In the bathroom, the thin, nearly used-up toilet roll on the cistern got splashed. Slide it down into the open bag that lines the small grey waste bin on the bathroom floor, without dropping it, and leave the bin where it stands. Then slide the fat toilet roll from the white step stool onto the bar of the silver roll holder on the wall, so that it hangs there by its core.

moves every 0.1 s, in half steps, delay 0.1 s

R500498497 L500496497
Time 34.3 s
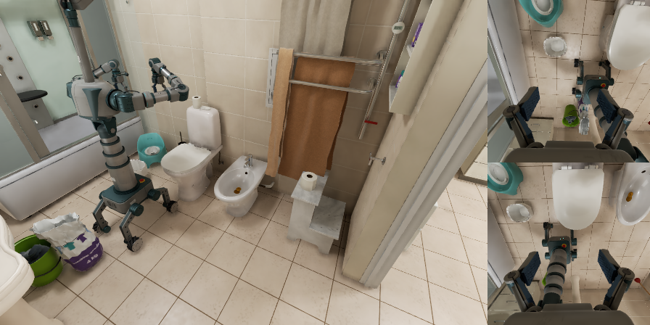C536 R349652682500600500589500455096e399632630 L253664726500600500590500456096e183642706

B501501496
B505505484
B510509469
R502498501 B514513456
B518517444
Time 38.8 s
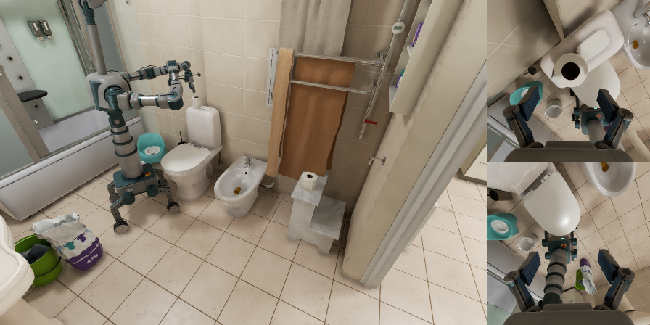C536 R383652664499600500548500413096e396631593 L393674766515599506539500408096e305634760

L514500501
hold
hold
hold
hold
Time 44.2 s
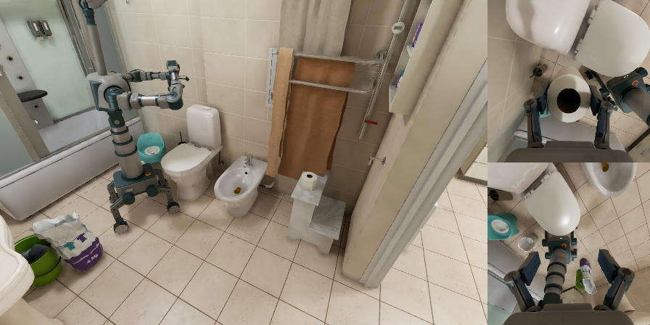C536 R383652664499600500548500413096e396632593 L352695759512599500488502401065e267645775

L409552482499506502500e424500505
L409550482499504502500
L409550482499504502500
L410550480500506503500
L409550482500506503500
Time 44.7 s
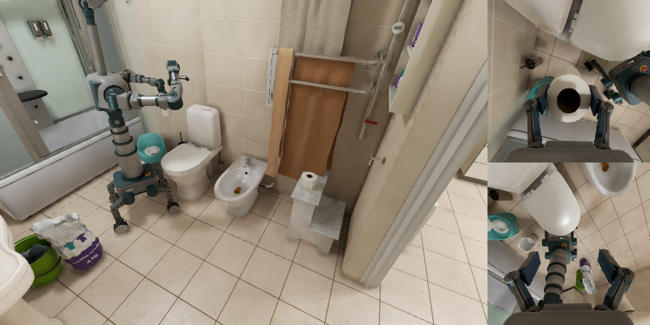C536 R383652664499600500548500413096e396632593 L327710755511599499483501401065e244646776

L409550482499506502500
L410550483499506502500
L410550483500504503500
L410548483502504501500
L410550480500506500500
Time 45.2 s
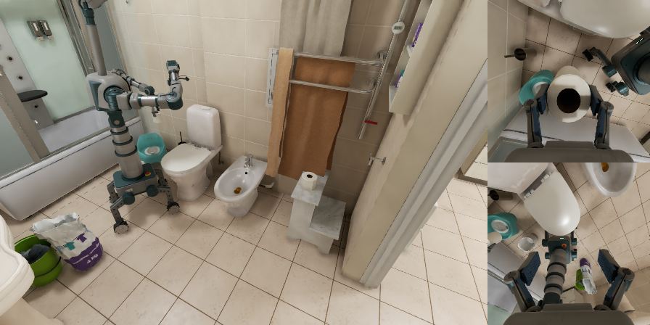C536 R383652664499600500548500413096e396632593 L302725751509600498478500402065e226642772

L410550480499506502500
L410548483500504503500
L412548484500504503500
L412550482499506502500
L410550480500506500500
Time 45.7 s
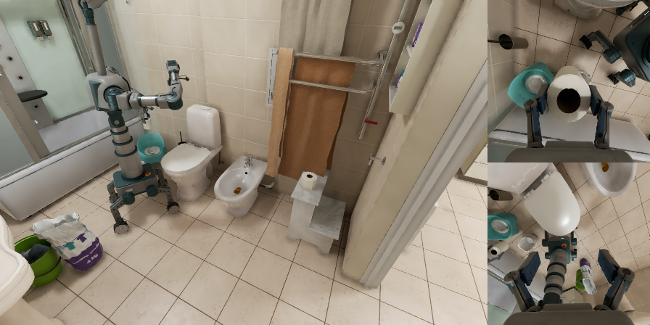C536 R383652664499600500548500413096e396632593 L278740746508600498473500404065e214636768

L410548483502504501500
L410548483500504503500
L410548483500506503500
L412548482502506501500
L412548482502504501500
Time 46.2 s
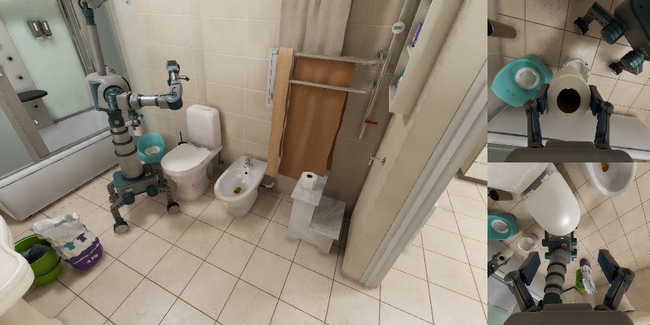C536 R383652664499600500548500413096e396632593 L253754742507600497468500405065e211634766

L412548482500504503500
L422542485499506502500
L435534488
L455522489502502501500
L469514493502502501500
